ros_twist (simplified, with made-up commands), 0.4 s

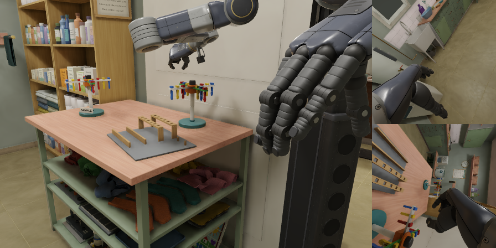R 182 -587 1114, -17 -74 -65, 97 -24 2, 17, tips 15 24 124, 15 69 126, 7 43 74, -10 40 66, -21 39 59. L 284 405 1129, 0 0 -100, -100 0 0, 96, tips 15 12 123, 21 -106 124, 4 -106 125, -13 -107 122, -28 -104 102. Base. Camera 486 626 1215, -26 -92 -28, -96 27 0

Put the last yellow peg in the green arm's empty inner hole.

finished: true
